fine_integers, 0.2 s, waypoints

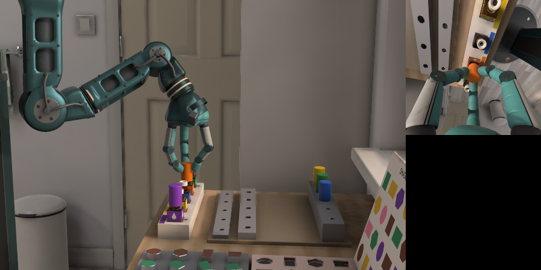R 345 81 97, 0 0 -100, -96 29 0, 20, tips 0 -18 152, 17 10 152, -16 9 152. Base. Camera 471 -1232 422, -7 98 -19, 100 7 0
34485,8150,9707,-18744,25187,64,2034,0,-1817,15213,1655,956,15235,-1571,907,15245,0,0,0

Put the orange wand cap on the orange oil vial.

34538,8150,9609,-14027,28132,-58,572,0,-737,14729,363,60,14544,-247,151,14544,-23,0,-3
